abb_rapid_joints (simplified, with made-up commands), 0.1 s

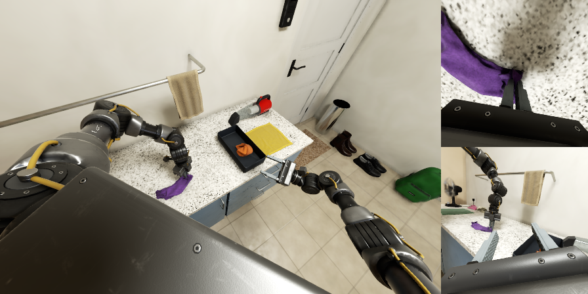R joints 41 14 -48 44 -63 48 157, 539 -10 442, 0 100 9, 93 -3 38, 70. L joints 64 49 -112 93 -51 -17 42, 393 384 273, -6 0 -100, 100 3 -6, 6. Torso joints 941. Base. Head 25 52. Camera 118 32 1043, 56 26 -79, 42 -91 0
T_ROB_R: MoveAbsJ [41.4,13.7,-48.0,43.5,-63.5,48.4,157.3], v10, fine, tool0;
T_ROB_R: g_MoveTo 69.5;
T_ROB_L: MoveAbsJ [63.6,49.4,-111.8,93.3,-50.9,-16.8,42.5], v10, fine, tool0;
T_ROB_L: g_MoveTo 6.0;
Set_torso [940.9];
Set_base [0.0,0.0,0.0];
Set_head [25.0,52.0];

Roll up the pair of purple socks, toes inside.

T_ROB_L: MoveAbsJ [63.5,49.5,-111.9,93.4,-50.7,-17.2,42.4], v10, fine, tool0;
T_ROB_L: g_MoveTo 4.4;
Set_head [24.9,52.0];
